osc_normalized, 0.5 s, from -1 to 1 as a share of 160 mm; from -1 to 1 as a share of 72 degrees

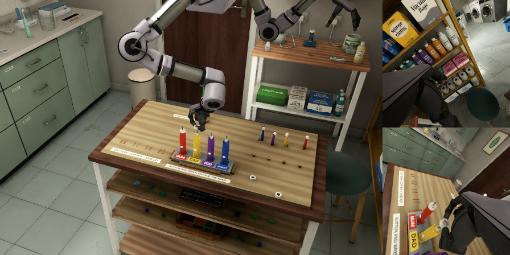R 40 -326 182, 1 0 -100, -70 71 -1, 9, tips 15 28 108, 22 59 110, 5 45 63, -12 42 56, -28 40 51. L 520 278 461, 0 0 -100, -100 0 0, 96, tips 15 12 123, 26 -105 124, 5 -106 125, -16 -106 122, -40 -102 103. Base. Camera 387 -1355 953, -28 77 -58, 94 34 0

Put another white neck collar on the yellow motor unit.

[0.002, 0.000, -0.058, 0.034, 0.031, 0.000, 1.00, 0.000, 0.000, 0.000, 0.000, -0.006, -0.008, 0.000, 0.000, 0.000, 0.000, 0.000, 0.000, 0.000, 0.000, 0.000, 0.000, 0.000, 0.000, 0.000, 0.000, 0.000, -1.00, 0.000, 0.000, 0.000, 0.000, 0.000, 0.000, 0.000, 0.000, 0.000, 0.000, 0.000, 0.000, 0.000, 0.000, 0.000, 0.000, 0.000, 0.000]
